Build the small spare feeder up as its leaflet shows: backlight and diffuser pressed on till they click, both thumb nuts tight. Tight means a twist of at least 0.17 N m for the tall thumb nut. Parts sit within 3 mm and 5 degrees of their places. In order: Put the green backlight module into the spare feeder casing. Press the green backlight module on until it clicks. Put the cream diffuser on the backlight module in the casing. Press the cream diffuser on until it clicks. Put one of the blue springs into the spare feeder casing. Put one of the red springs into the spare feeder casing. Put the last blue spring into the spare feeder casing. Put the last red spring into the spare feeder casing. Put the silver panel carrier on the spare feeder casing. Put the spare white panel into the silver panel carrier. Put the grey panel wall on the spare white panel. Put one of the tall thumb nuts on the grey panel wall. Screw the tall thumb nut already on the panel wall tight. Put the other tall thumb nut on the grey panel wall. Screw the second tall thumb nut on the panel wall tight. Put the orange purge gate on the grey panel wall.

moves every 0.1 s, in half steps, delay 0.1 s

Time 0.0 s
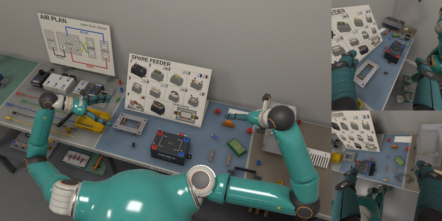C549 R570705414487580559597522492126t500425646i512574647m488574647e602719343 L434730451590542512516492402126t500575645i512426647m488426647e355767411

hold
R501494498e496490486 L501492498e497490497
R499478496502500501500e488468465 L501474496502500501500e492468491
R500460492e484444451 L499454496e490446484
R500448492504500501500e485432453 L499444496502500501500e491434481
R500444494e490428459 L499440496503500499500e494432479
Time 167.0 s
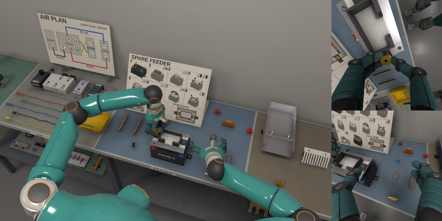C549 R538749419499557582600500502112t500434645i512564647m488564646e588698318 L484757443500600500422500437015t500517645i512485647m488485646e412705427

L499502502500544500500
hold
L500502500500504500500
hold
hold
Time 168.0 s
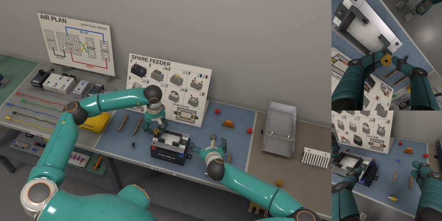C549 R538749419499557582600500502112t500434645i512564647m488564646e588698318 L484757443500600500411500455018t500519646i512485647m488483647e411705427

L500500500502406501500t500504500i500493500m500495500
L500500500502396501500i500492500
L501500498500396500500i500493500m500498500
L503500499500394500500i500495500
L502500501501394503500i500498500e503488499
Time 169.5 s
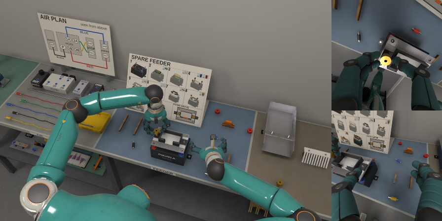C549 R538749419499557582600500502112t500434645i512564647m488564646e588698318 L485757444500600500596500527028t500523646i512478646m488478647e413701426

L497500501500396500500
L497500501502396501500
L499500502502396501500
L500500500500394500500
L497500501500392500500
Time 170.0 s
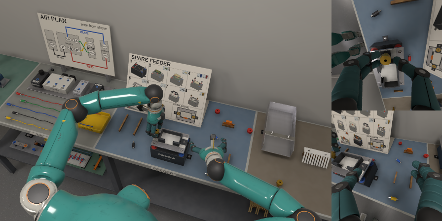C549 R538749419499557582600500502112t500434645i512564647m488564646e588698318 L485757444500600500541500591028t500523646i512478646m488478647e412700426

L497500501499394502500
L498500499499396502500
L499500497502394501500
L498500499502394501500e497484497
L498500499500394500500
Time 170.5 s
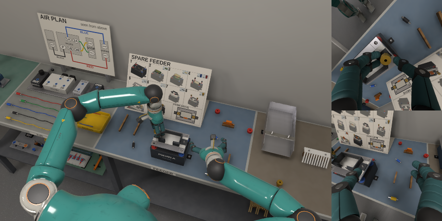C549 R538749419499557582600500502112t500434645i512564647m488564646e588698318 L484757444500600500439500579028t500523646i512478646m488478647e412698426

L498498499500394500500
L499500497499400502500
L499500497500420500500
L501500498500444500500
L500500500500470500500
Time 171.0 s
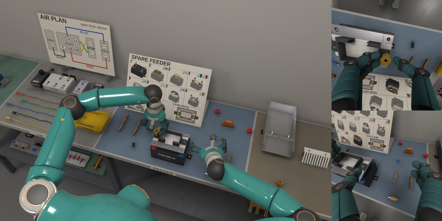C549 R538749419499557582600500502112t500434645i512564647m488564646e588698318 L484757443500600500401500515028t500523646i512478646m488478647e411696426

L500500500500490500500
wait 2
Lt500495500i500504500m500505500
Lt500494500i500505500
Lm500506500
Lt500494500i500505500m500506500
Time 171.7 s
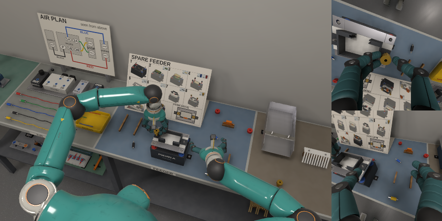C549 R538749419499557582600500502112t500434645i512564647m488564646e588698318 L484757443500600500400500506020t500519646i512482646m488482647e411695426

Lt500499500i500505500m500501500
Lt500496499i500502500m500503499
Lt500490496i500506498m500508497
Lt500484493i500510496m500513495
L500500500500504500500t500487494i500509496m500511496
L500500500500520500500t500487495i500510496m500511496
L500500500500540500500
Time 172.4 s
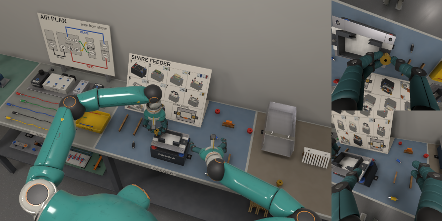C549 R538749419499557582600500502112t500434645i512564647m488564646e588698318 L484757443500600500400500509015t500516645i512484646m488484647e411695426

L500500500500570500500
L501500503500594500500
L501502503500602500500
L501500503500604500500m500511496
L502500501498606499500t500486494i500511496m500512496
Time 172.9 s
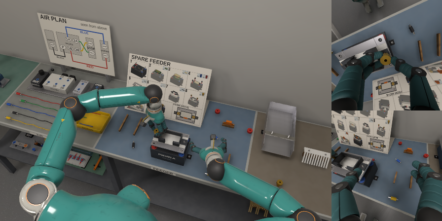C549 R538749419499557582600500502112t500434645i512564647m488564646e588698318 L484757444500600500441500581015t500516645i512484646m488484647e412698426

L502502501498608499500
L502502501500608500500t500484493i500512495m500513495
L502500501501606498500t500483493i500514495m500514495
L503502499498606499500
L501502498500606500500
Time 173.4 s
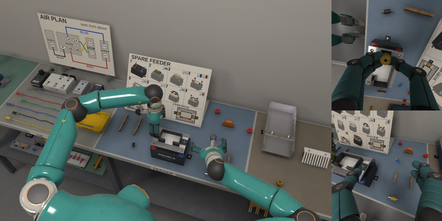C549 R538749419499557582600500502112t500434645i512564647m488564646e588698318 L485757444500600500536500593015t500516645i512484646m488484647e412700426

L501500498500608500500i500513495
L501500498498606499500
L501502498498606499500
L501502498499606497500
L501502498501606498500
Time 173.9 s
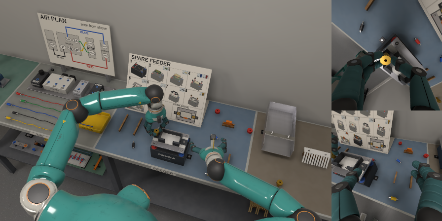C549 R538749419499557582600500502112t500434645i512564647m488564646e588698318 L485757443500600500595500531015t500516645i512484646m488484647e413701426

L501502498500608500500
L501502498500608500500
L500502500498606499500
L498502499498606499500
L498502499499606497500
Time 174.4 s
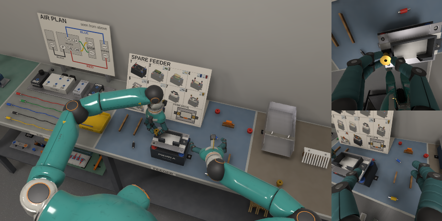C549 R538749419499557582600500502112t500434645i512564647m488564646e588698318 L485757443500600500578500437015t500516645i512484646m488484647e412703427

L498502499499606497500
L498502499500606500500
L498502499500608500500
L500502500498608499500
L500502500498606499500
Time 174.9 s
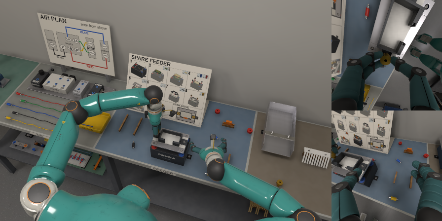C549 R538749419499557582600500502112t500434645i512564647m488564646e588698318 L484757443500600500490500400015t500516645i512484646m488484647e412704427

L500502500498606499500
L499502502498606499500
L499502502499602497500
L500502500501584498500
L500502500500558500500
